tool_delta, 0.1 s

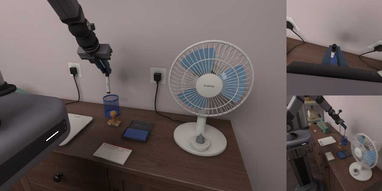R -182 212 794, 12 73 67, 98 -1 -17, 19. Camera 452, -1 40 92, 100 1 0

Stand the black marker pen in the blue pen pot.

R496501504500500500493
